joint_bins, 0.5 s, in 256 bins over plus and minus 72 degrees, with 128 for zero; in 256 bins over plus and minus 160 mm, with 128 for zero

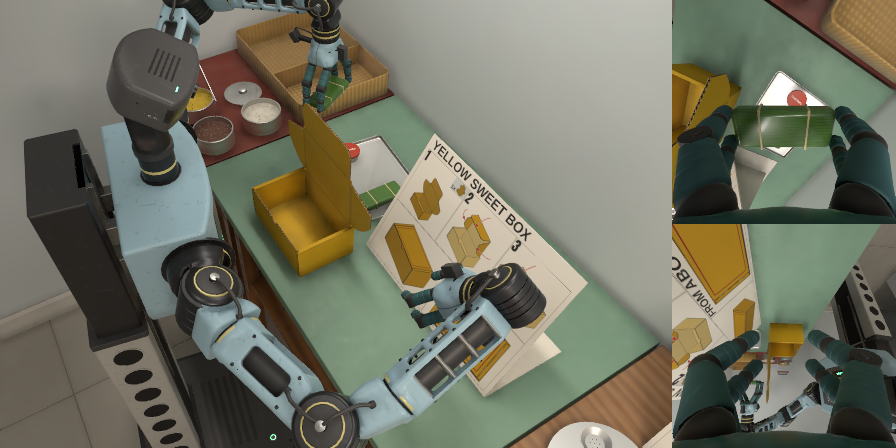R joints 73 70 -48 88 -54 111 16, 422 -311 213, -18 62 -76, -96 -28 0, 50, tips 19 -33 131, 19 33 131, -19 33 131, -19 -33 131. L joints 143 53 -124 101 -60 94 78, 449 265 227, 2 0 -100, 78 62 1, 106, tips 19 61 132, 19 -62 132, -19 -62 132, -19 61 132. Torso joints 641. Base. Camera 79 -800 1065, 22 61 -76, 94 -34 0

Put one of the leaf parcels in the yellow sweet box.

128 128 128 128 128 128 128 114 128 128 128 128 128 128 128 128 128 128 128 128 146 141 143 159 147 142 188 208 128 128 128 128 128 128 128 128 128 128 128 128 128 128 128 128
